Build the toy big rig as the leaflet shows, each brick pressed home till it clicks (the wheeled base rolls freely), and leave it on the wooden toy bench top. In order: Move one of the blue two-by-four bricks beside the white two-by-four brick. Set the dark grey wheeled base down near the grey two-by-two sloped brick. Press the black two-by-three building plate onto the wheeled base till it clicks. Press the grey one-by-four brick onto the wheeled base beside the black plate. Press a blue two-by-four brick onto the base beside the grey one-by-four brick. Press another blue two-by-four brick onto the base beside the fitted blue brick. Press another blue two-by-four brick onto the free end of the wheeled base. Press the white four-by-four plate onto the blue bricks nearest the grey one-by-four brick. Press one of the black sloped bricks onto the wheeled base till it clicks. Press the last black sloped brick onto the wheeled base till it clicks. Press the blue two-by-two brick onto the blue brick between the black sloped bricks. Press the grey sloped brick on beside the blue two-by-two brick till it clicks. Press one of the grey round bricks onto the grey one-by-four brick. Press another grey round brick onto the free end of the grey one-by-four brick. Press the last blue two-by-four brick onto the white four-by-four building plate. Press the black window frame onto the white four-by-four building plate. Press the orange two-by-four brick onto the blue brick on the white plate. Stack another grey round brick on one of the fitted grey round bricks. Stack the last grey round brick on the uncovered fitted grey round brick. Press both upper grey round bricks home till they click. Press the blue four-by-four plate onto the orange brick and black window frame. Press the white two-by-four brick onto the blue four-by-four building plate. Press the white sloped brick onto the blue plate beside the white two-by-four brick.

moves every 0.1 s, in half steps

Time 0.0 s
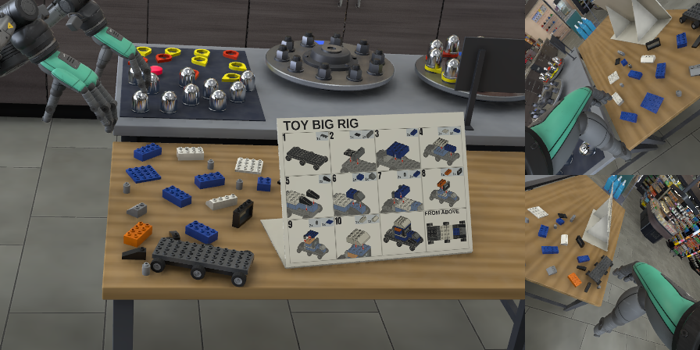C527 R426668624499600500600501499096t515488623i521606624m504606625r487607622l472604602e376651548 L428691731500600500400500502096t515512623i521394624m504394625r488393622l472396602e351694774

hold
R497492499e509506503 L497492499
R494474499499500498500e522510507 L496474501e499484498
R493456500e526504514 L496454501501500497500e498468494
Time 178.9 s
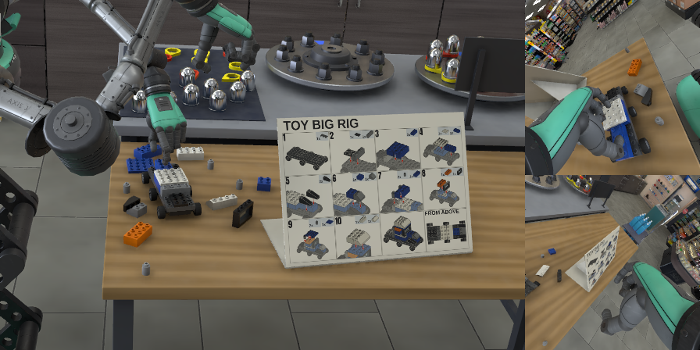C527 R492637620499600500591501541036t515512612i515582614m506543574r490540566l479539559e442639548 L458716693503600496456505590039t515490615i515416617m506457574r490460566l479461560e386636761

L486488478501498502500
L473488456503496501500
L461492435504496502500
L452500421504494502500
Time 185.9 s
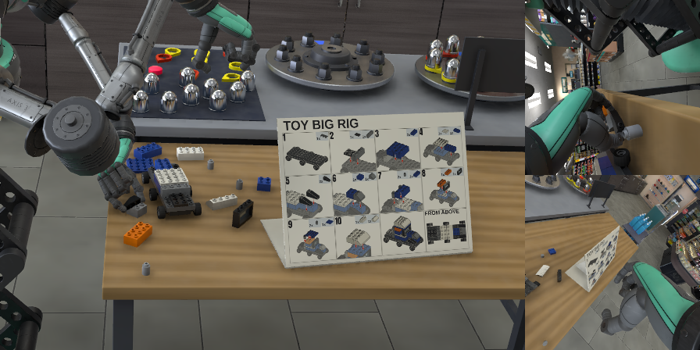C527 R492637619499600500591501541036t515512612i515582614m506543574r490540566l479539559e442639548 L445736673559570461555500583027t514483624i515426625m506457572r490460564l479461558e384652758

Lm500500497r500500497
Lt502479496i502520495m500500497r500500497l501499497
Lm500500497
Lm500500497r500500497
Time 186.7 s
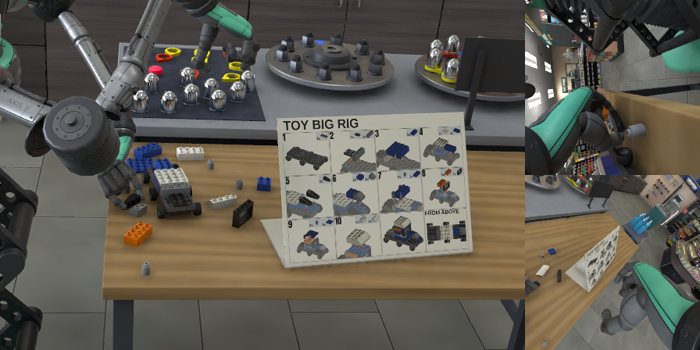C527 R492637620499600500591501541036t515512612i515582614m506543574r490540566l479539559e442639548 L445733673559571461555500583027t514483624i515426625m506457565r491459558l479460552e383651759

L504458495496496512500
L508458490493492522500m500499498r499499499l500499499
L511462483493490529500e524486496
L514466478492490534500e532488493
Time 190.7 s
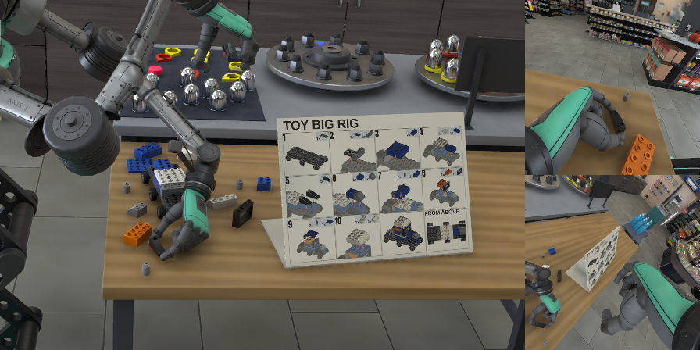C527 R492637620499600500591500541036t515512612i515582614m506543574r490540566l479539559e442639548 L466736628438569463450501586029t516484624i515425625m506455562r490457556l478458550e425666709

Lt499502500i500498500
Lt499503500i500498500
Lt498506500i499493500m500501502r500501501l500501501
Lt498510500i499489500m500501506r500501502l501503503
Lt498510500i499487500r500502506l500501504
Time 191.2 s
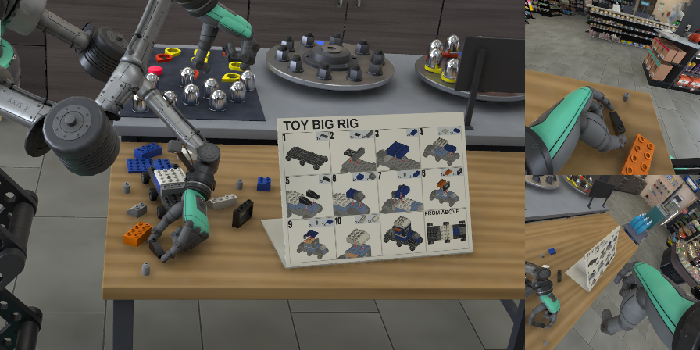C527 R492637620499600500591500541036t515512612i515582614m506543574r490540566l479539559e442639548 L466736628438569463450501586038t516490624i515418625m506456566r490458557l479460552e425666709

Lt498509500i499489500m500500506r500501504l500501503
Li499492500m500500506r500503504l500500506
Lm500500505r500501505
L501502502t498499500i499500500m500500504r500501505
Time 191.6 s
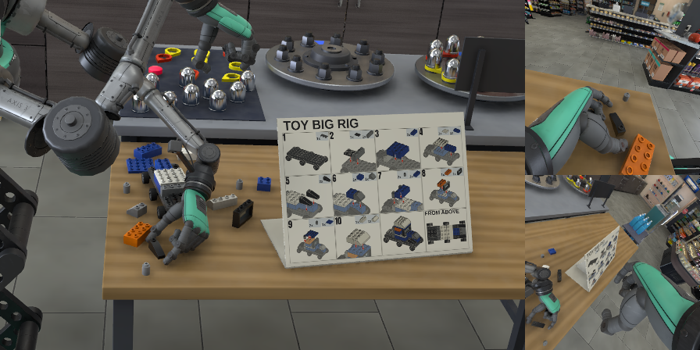C527 R492637620499600500591500541036t515512612i515582614m506543574r490540566l479539559e442639548 L466736628438569463450501586048t516496624i515410625m506456573r490460564l478461558e425666709

L509494506t499492500i500507500m500500501r500499503
L518484512t500483500i501516500m500500498r500499498l501500498
L528470517t501478498i502522498m500500497r500500497
L532462519t500503500i500497500m500500501r500500501l500500501
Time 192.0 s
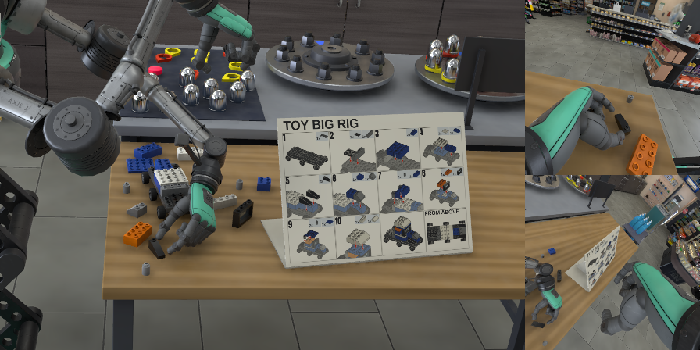C527 R492637619499600500591501541036t515512612i515582614m506543574r490540566l479539559e442639548 L470732631438569463449501586022t516479624i516428625m506456571r490460563l479461557e425665710

L530464516l500500502
L521476513r500500502
L512486507r500500501
hold
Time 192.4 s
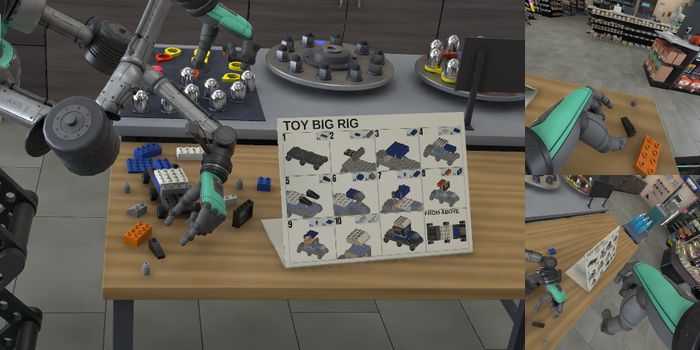C527 R492637619499600500591501541036t515512612i515582614m506543574r490540566l479539559e442639548 L474727633438569463450501586042t515492625i515415625m506456574r490460566l479461559e427662709

hold
hold
L498498501506496498500t500497500i500503500
L497494499512490499500t500491500i500508500
L497490499518484498500t500488500i500512500
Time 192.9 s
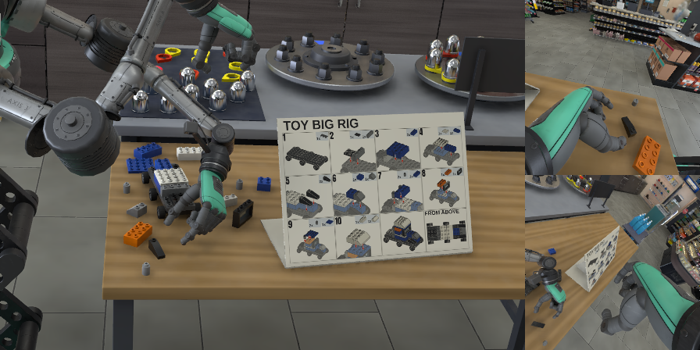C527 R492637619499600500591501541036t515512612i515582614m506543574r490540566l479539559e442639548 L474727633439571464447497585038t515489625i515417625m506456574r490460566l479461559e427661712

L497486499524480496500t500489500i500512500e506452542
L494484499527476497500t500491500i500507500e509438539
L494484499527472497500t500498500i500506500
L493484497528472496500t500497500
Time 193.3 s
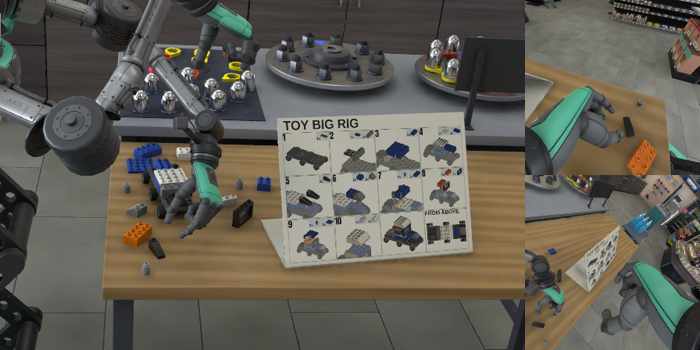C527 R492637620499600500591501541036t515512612i515582614m506543574r490540566l479539559e442639548 L473724633447578468433484573021t515478625i515429626m506456574r490460566l479461559e429649720

L493484497527472494500t500499499
L492484496527472494500t501491498i501509498m500500499r500500499l500500499
L493484497526470495500t500498500i500503500m500501500r499500500l500501500
L492484498524470493500t501493499i501508498m500500499r500500499l500500499e517396457
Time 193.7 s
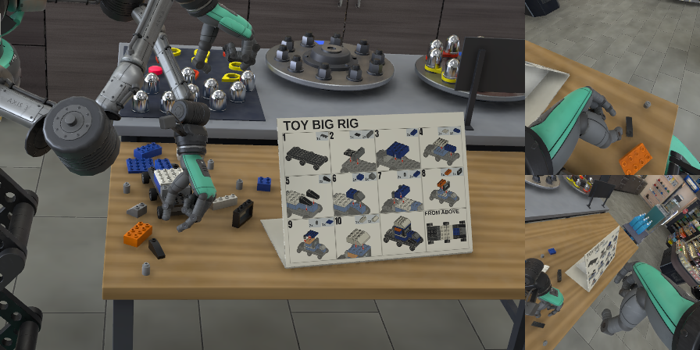C527 R492637620499600500591501541036t515512612i515582614m506543574r490540566l479539559e442639548 L472721632456586474419475554012t515473623i516436625m506456573r490460565l479461559e433631718

L491486497524468493500t500502501i499495501m500500501r500500501l500500501e512404446
L488488496523468494500e507422445
L487490494522468493500i499494501e503450457
L487492494521468491500e501482480
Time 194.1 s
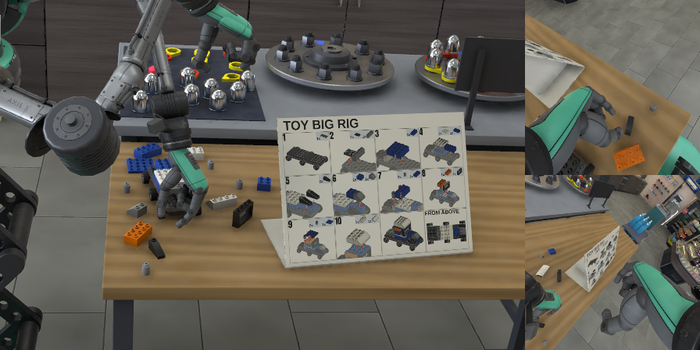C527 R492636619499600500591500541036t515512612i515582614m506543574r490540566l479539559e442639548 L470719632465591480409472530015t515474624i515432625m506456574r490460566l478461560e434615708

L486496493521466491500t500501500e503508493
L487496492518466491500e505524497
L486500493517466489500e507536496
L486504493517466489500e508544490
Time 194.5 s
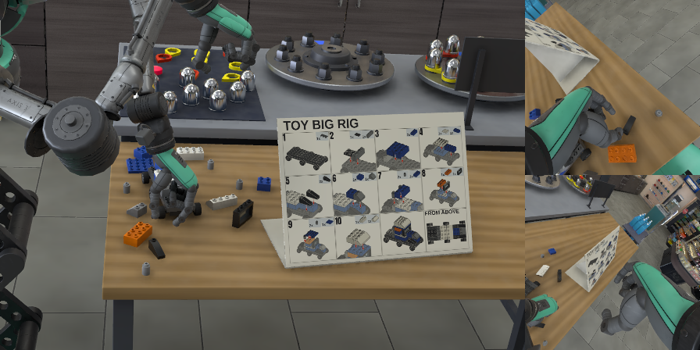C527 R492637620499600500591501541036t515512612i515582614m506543574r490540566l479539559e442639548 L467719631476596485403476504016t515475624i515431625m506456574r490460566l478461560e435619707

L487504492517466489500e507550486
L486508493517466489500e507558481
L487510494516466487500e504562478
L489510495513466487500e502564474
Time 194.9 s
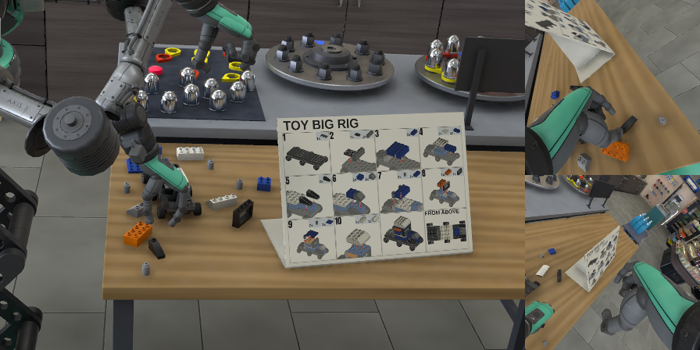C527 R492637619499600500591501541036t515512612i515582614m506543574r490540566l479539559e442639548 L465721630486599492404485477016t515475624i515431625m506456574r490460566l478461560e437630703

L492512496513466487500e501552468
L493512497511466488500
L495510496510470486500
L494510499508476490500
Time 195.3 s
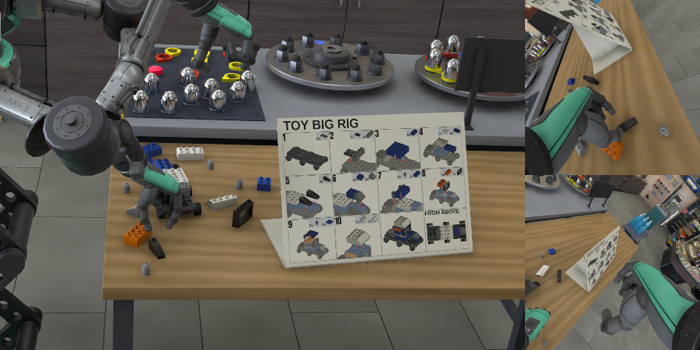C527 R492637620499600500591501541036t515512612i515582614m506543574r490540566l479539559e442639548 L464723629497600498411496454016t515475624i515431625m506456574r490460566l478461560e437638696

L496506498504484492500
L497502499502492496500
hold
hold
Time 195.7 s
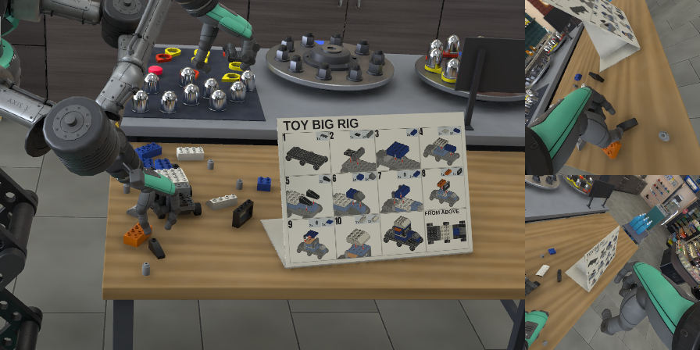C527 R492637620499600500591501541036t515512612i515582614m506543574r490540566l479539559e442639548 L464724629500600500415500447016t515475624i515431625m506456574r490460566l478461560e437640693

L500500500
L500502500
L500508500
L497516499
L494520499
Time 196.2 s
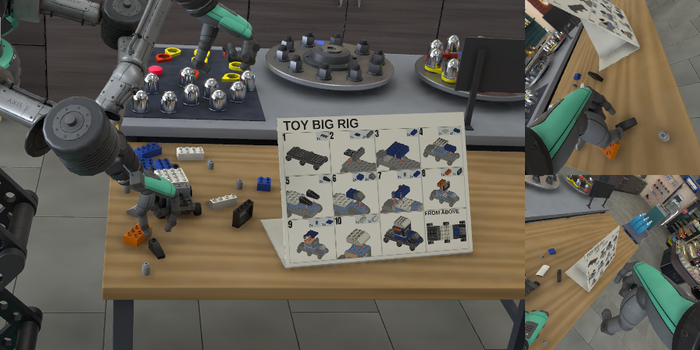C527 R492637619499600500591501541036t515512612i515582614m506543574r490540566l479539559e442639548 L464726629500600500415500447016t515475624i515431625m506456574r490460566l478461560e436641692

L494522499e496524501
L497526499e492534503
L500530500e493532500
L500528500e493526500
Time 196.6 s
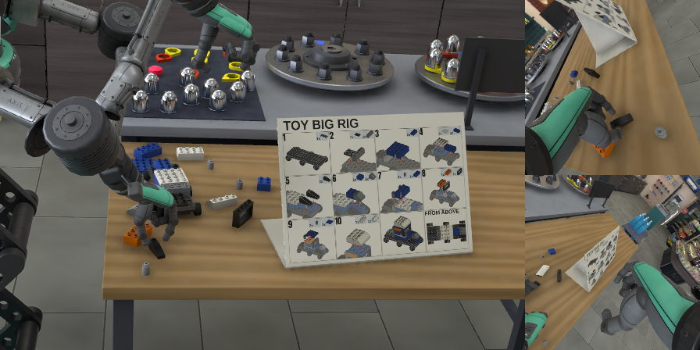C527 R492637619499600500591500541036t515512612i515582614m506543574r490540566l479539559e442639548 L463731629500600500415500447016t515475624i515431625m506456574r490460566l478461560e435647692

L499524498e493526500
L499514498
hold
hold
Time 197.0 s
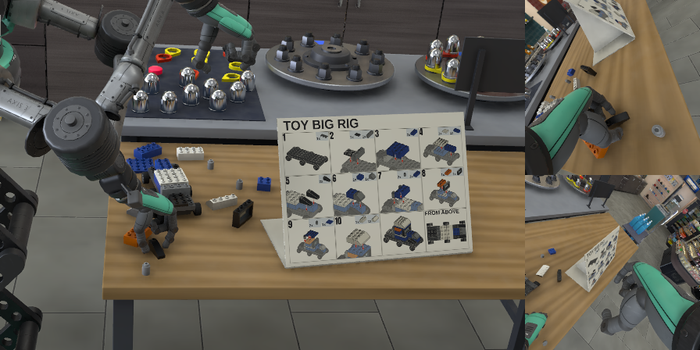C527 R492637619499600500591501541036t515512612i515582614m506543574r490540566l479539559e442639548 L463735629500600500415500447016t515475624i515431625m506456574r490460566l478461560e434651692

Lt500497500i500503500
Lt500495500i500505500
Li500505500
Lt500496500i500505500
Lt499496500i500505500
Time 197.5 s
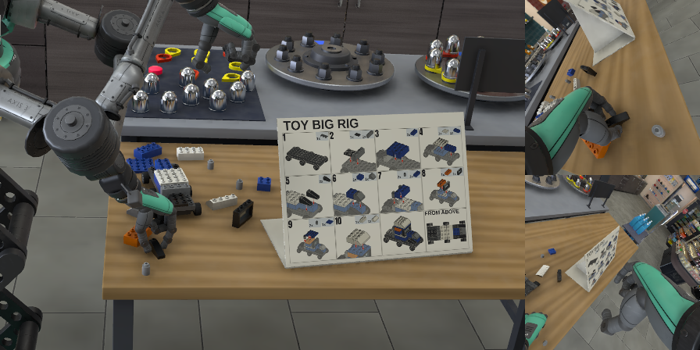C527 R492637619499600500591501541036t515512612i515582614m506543574r490540566l479539559e442639548 L463735629500600500415500447009t515470624i515436626m506456574r490460566l478461560e434650692

Lt500496500i501505500
Lt500496500i501505500
Lt500499500i500502500
Lt500496498i500505498m500500499r500500499l501500499
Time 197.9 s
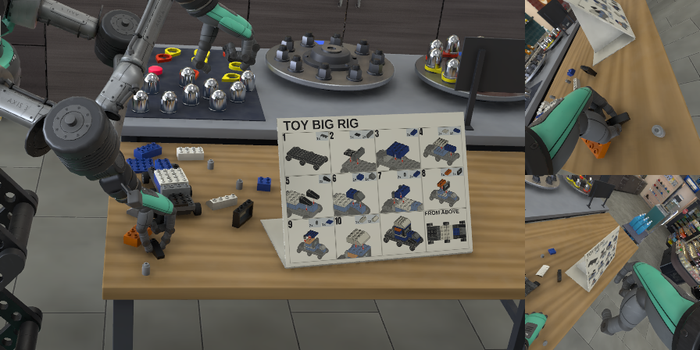C527 R492637620499600500591501541036t515512612i515582614m506543574r490540566l479539559e442639548 L463735629500600500415500447005t515468625i516440626m506456574r490460566l478461560e434650692

Lt501493498i501508497m500500497r500500497l501500497
hold
Lt501492498m500500497r500500497
L498500501m500500497r500500497l500500498
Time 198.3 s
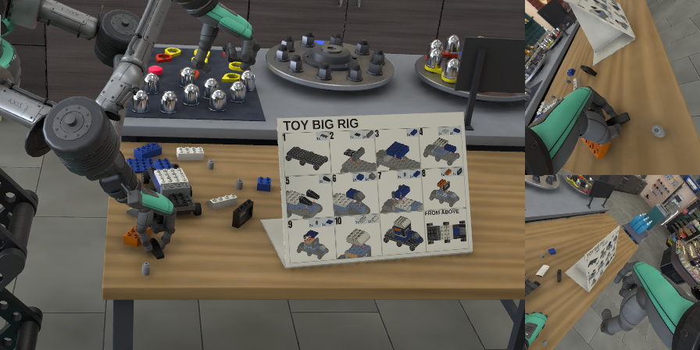C527 R492637619499600500591501541036t515512612i515582614m506543574r490540566l479539559e442639548 L463735629500600500415500447004t515467624i516441625m507456571r490460563l479461557e434650692

Lm500500497r500500497l500500498
hold
L500498500m500500497r500500497l500499498
L502490499500504500500
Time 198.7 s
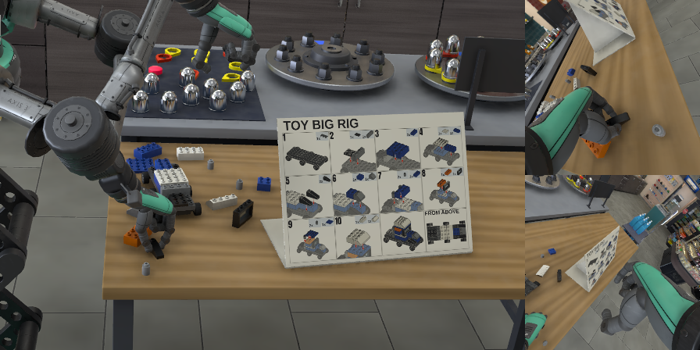C527 R492637619499600500591501541036t515512612i515582614m506543574r490540566l479539559e442639548 L463735629500600500415500447004t515467624i516441625m507456568r490460560l479460554e434650692

L503480498500510500500
L506474494500520500500m500500497r500499499l500499498
L506474491500528500500
L508474490500534500500
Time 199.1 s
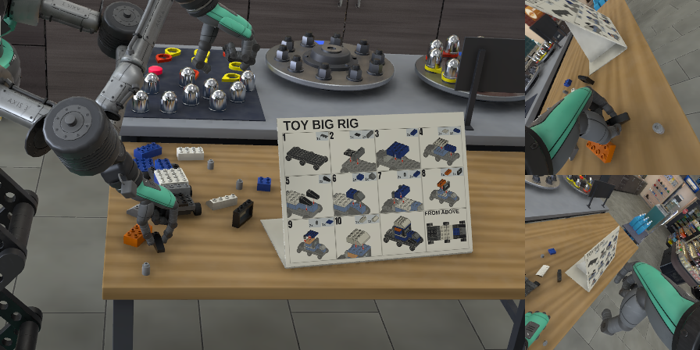C527 R492637619499600500591500541036t515512612i515582614m506543574r490540566l479539559e442639548 L464730628500600500408500462004t515467624i516441625m507456565r491459558l478459552e435647695

L508476490500538500500r499499499
L509474492500538500500e506466523
L509474492500538500500
L511474491499538503500e500480529
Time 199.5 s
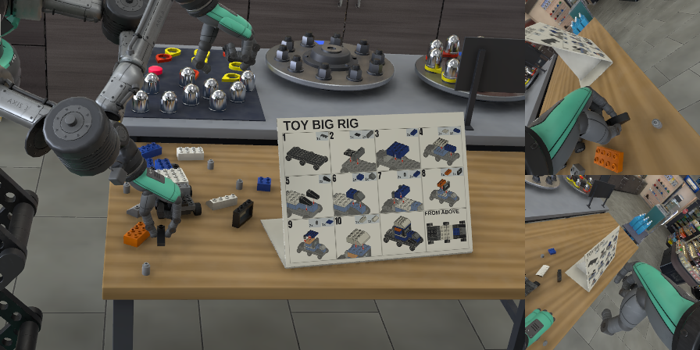C527 R492637619499600500591501541036t515512612i515582614m506543574r490540566l479539559e442639548 L466724626500600500401500488004t515467624i516441625m507456564r490459558l478459552e436640699

L511474491499538503500e496494534
L512474492500536500500e497492531
L512476492499536498500e498484526
L513474491499538498500e499472524
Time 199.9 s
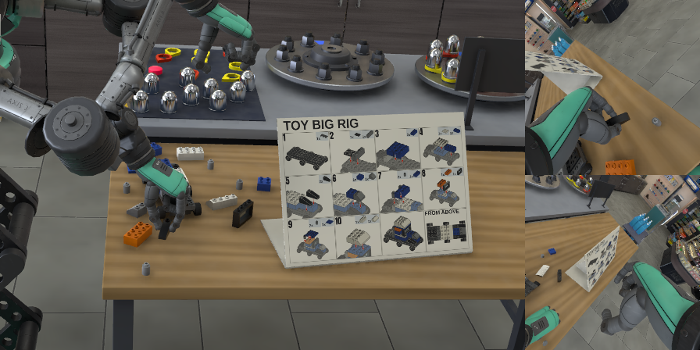C527 R492637620499600500591501541036t515512612i515582614m506543574r490540566l479539559e442639548 L469719624500600500401500515004t515467624i516441625m507456564r490459558l478459552e436638705

L513474494498538501500
L514476496500538500500
L517476496500536500500
L518480502501538502500
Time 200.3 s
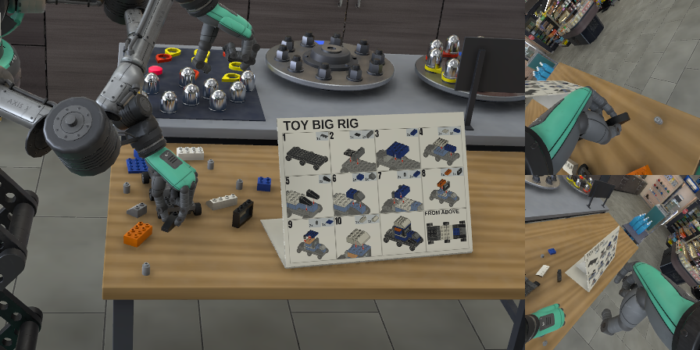C527 R492637620499600500591500541036t515512612i515582614m506543574r490540566l479539559e442639548 L472714623500600500409500542004t515467624i516441625m507456564r490459558l478459552e435632710

L520484508499538503500
L516496513498538501500
L512508518500536500500e496484515
L504518521500536500500e497484509
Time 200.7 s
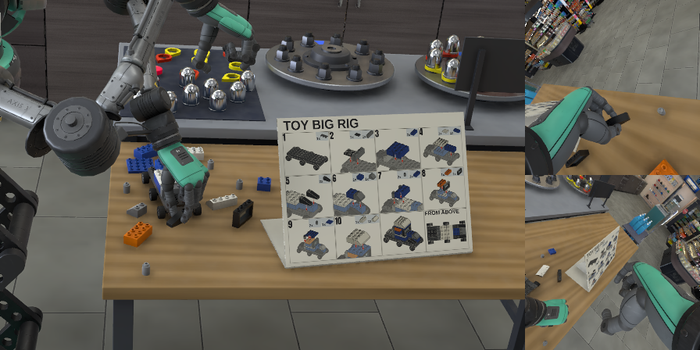C527 R492637620499600500591501541036t515512612i515582614m506543574r490540566l479539559e442639548 L475714626500600500424500565004t515467624i516441625m507456564r490459558l478459552e434628714

L499522520500538500500
L495524518498538501500
L497524517500538500500
L497524517500538500500e501488494
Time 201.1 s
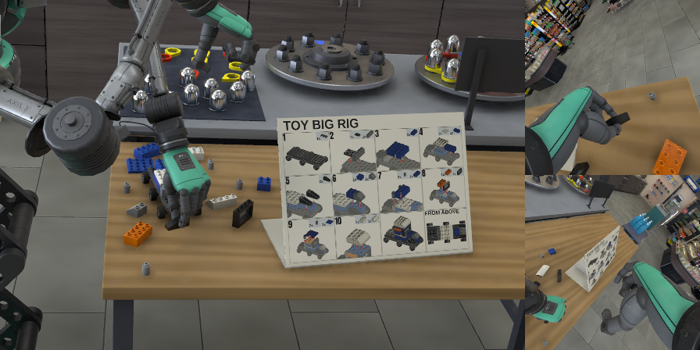C527 R492637620499600500591501541036t515512612i515582614m506543574r490540566l479539559e442639548 L475719629500600500444500583004t515467624i516441625m507456564r490459558l478459552e434625715

L494524516500538500500e500504500
L494524516500538500500e498530511
L492524513500538500500e492552524
L489526512500538500500e487568528
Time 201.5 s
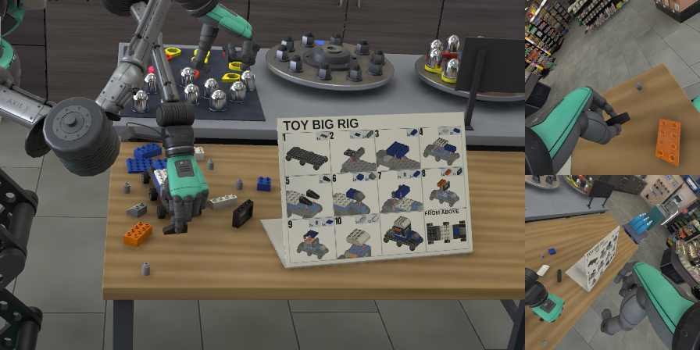C527 R492637619499600500591501541036t515512612i515582614m506543574r490540566l479539559e442639548 L473724632500600500468500595004t515467624i516441625m507456564r490459558l478459552e433630717

L490524514500538500500e485568524
L490522514498538501500e486560514
L491522511498536501500
L494516509500528500500
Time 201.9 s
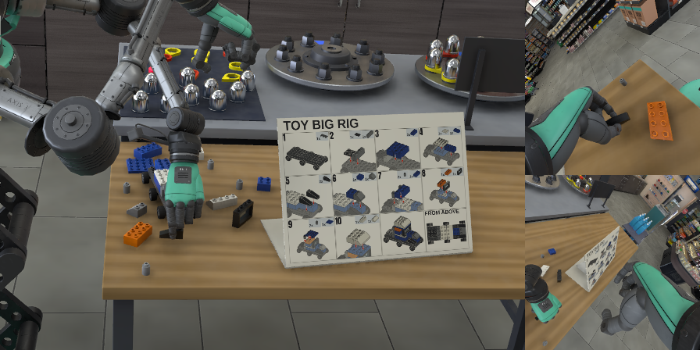C527 R492637620499600500591500541036t515512612i515582614m506543574r490540566l479539559e442639548 L472729635500600499493501600004t515467624i516441625m507456564r490459558l478459552e430642720

L494512506500518500500
hold
L498502501500504500500
hold
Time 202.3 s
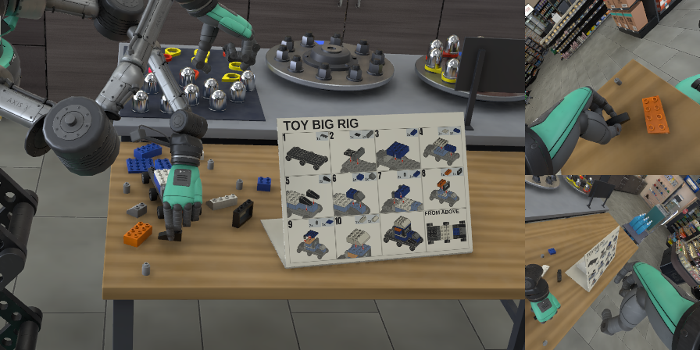C527 R492637620499600500591501541036t515512612i515582614m506543574r490540566l479539559e442639547 L471730635500600499500501600004t515467624i516441625m507456564r490459558l478459552e430645720

hold
L500508500
L500518500
L500524500
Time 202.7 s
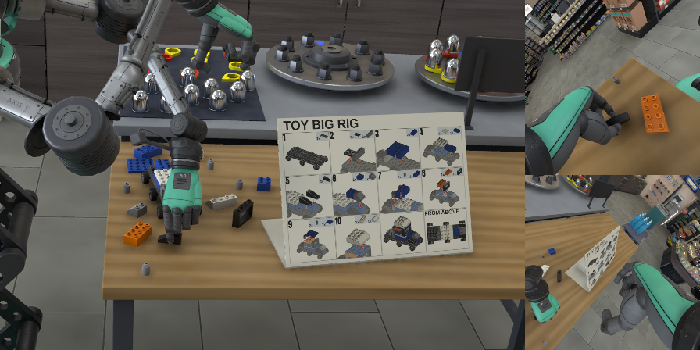C527 R492637619499600500591501541036t515512612i515582614m506543574r490540566l479539559e442639547 L471733635500600499500501600004t515467624i516441625m507456564r490459558l478459552e429647720

L500520500t501494499i501505499r500499500
L500512500t500498500i500502500
Lt500501500i500499500r500501500
L499502498502500499500t500501500r500501500
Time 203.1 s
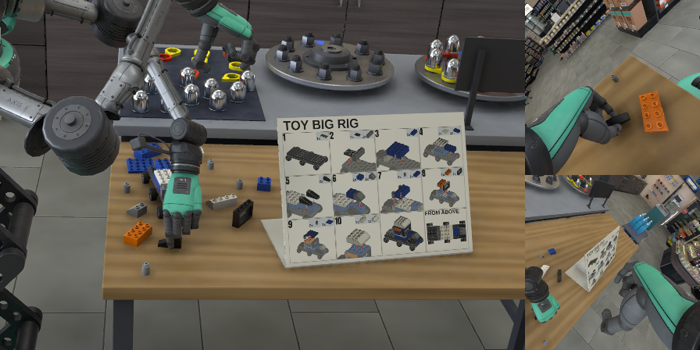C527 R492637620499600500591500541036t515512612i515582614m506543574r490540566l479539559e442639548 L471735635500600499500501600006t515468625i516440626m507456564r490459558l478459552e429649719

Lt500502500i500498500
L500500500t500502500i500497500
Lt500506500i499493500m500500502r500500501l500500501
Lt500507500i499491500r500500502
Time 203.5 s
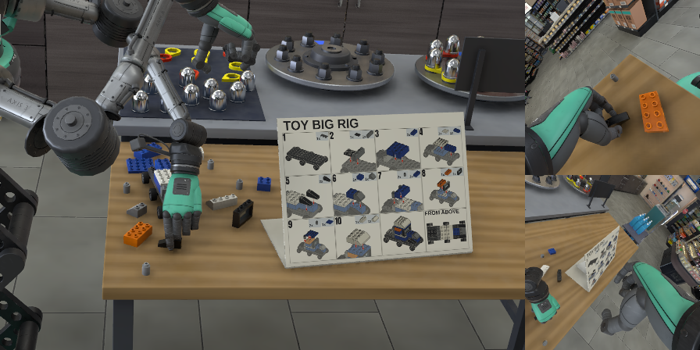C527 R492637619499600500591501541036t515512612i515582614m506543574r490540566l479539559e442639547 L471735635500600500500500600012t515472625i516435626m507456565r490459558l478459552e429649719

Lm500501507r500499504l501502505
Lr500500504l501502505
Lm500500504r500500504l500500503
Lt500501500m500500502l500500503
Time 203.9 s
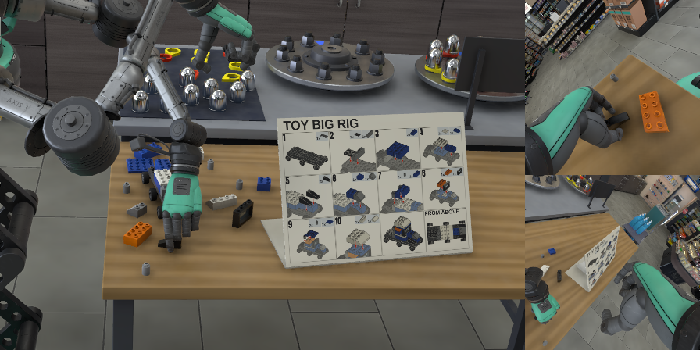C527 R492637619499600500591501541036t515512612i515582614m506543574r490540566l479539559e442639547 L471735635500600500500500600018t515476624i515429626m507457571r490459563l478460557e429649719

L500496500m499500502r500500502
L500486500r500500502
L500470500m500500502
L500456500
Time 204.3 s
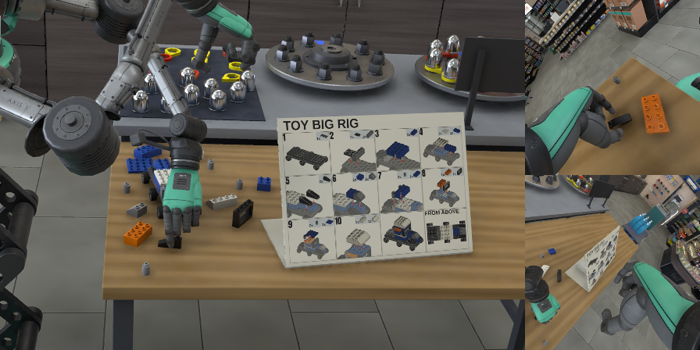C527 R492637620499600500591501541036t515512612i515582614m506543574r490540566l479539559e442639547 L471731635500600500500500600019t515477624i515429626m506457573r490459565l478461559e429647719

L500446500r500501501e504464514
L498452501m500499501e503466512
L498464501e501476509
L500480500e501488502
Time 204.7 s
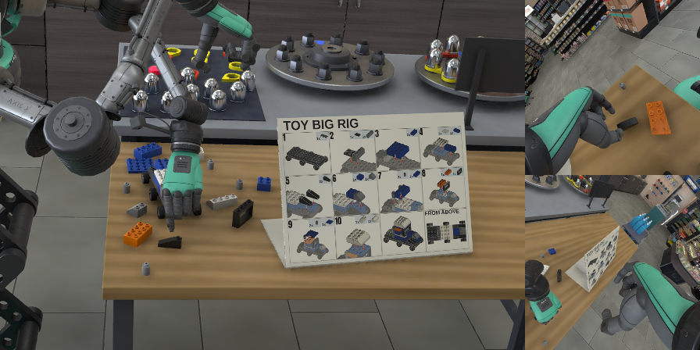C527 R492637620499600500591500541036t515512612i515582614m506543574r490540566l479539559e442639548 L471722635500600500500500600019t515477624i515429626m507456574r490460566l478461559e430641722

hold
L500500500
Ll500500501
hold
Lt500504501i500495501
Lt500514502i499484502
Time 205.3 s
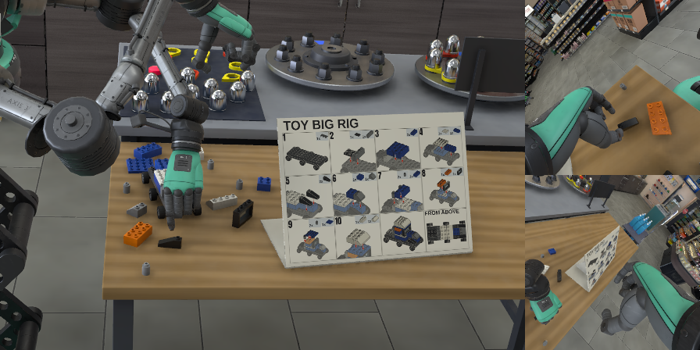C527 R492637620499600500591501541036t515512612i515582614m506543574r490540566l479539559e442639548 L471722635500600500500500600020t515477625i515428626m507456574r490460566l478461560e430640722

Lt500526501i500474500
Lt500530498i500474498
Lt501523496i501480496
hold
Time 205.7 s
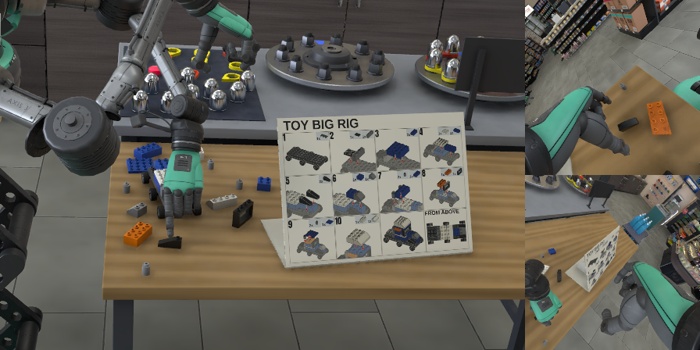C527 R492637619499600500591501541036t515512612i515582614m506543574r490540566l479539559e442639548 L471722635500600500500500600065t515507624i515399625m506456574r490460566l478461560e430640722

hold
Lt500502500
hold
hold
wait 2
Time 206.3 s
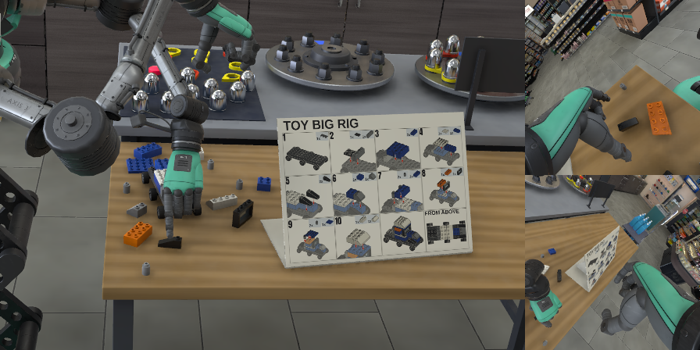C527 R492637619499600500591501541036t515512612i515582614m506543574r490540566l479539559e442639548 L471722635500600500500500600072t515512623i515394624m506456574r490460566l478461560e430640722

L500498500500496500500t500492502i500508502
L500498500500492500500t500487502i500514502
L501498502500486500500t500485500i500517498
L504500502500480500500t500488497i500512494
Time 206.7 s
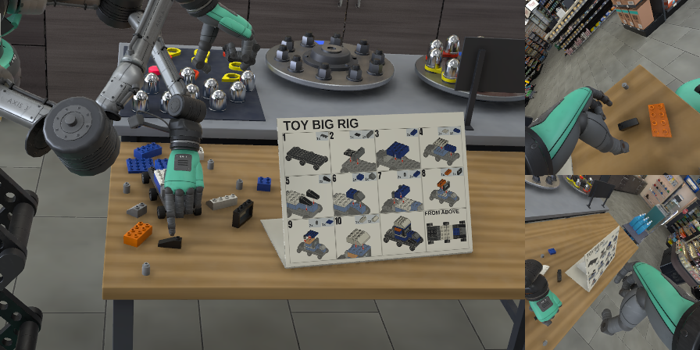C527 R492637619499600500591501541036t515512612i515582614m506543574r490540566l479539559e442639548 L471722636500600500492500600050t515498624i515411624m506456574r490460566l478461560e430639722

L504500502499476498500t500491492i500511487
L503500501499474498500t500489485i501511485
L503500501500474500500t500490485i501511488
L506502501500472500500t501489489i501510494e508462487
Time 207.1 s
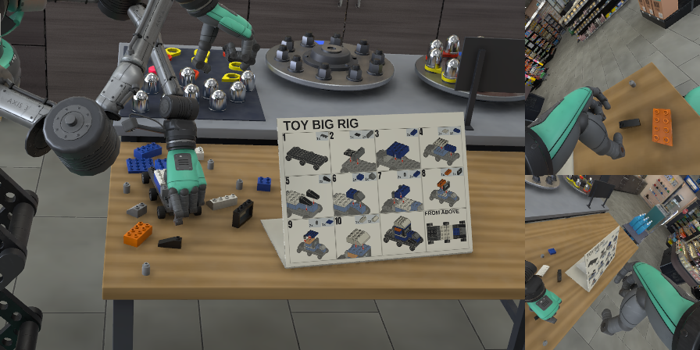C527 R492637620499600500591501541036t515512612i515582614m506543574r490540566l479539559e442639548 L472722636500600500474500596030t516485609i516425608m506456574r490460566l478461560e430634723

L506502501500472500500t501488495i501509499e509462484
L504502502500472500500i501512500e504474492
L500502500500472500500t501490499i501507500e502492496
L503502501500472500500i501505500e497508507
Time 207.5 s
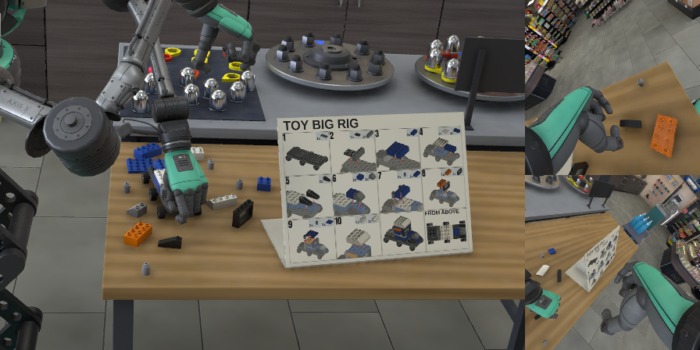C527 R492637619499600500591501541036t515512612i515582614m506543574r490540566l479539559e442639548 L473722636500600500455500589012t517473606i518436608m506456574r490460566l478461560e431629721

L503502501500472500500t501495500i501503500
L503504501500472500500i500501500
L504502499500470500500t499503500i500504499m500500499r500500499l501500499
L503502501500470500500t500502500i500501500m499500500r500500501l501500500
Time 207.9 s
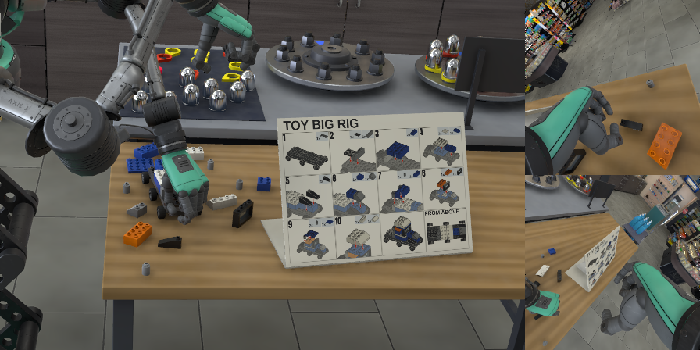C527 R492637619499600500591501541036t515512612i515582614m506543574r490540566l479539559e442639548 L474723636500600500437500578009t517471606i518439608m506456574r490460566l479461560e430634723

L502504499500472500500t500499500r500500501
L503504501499472498500t500497499i500501499m500500499r500500499l500500499
L503504501501472497500t500499500i499500500m500500501r500500499l500501500
L501502502502472499500t500499500i500501500
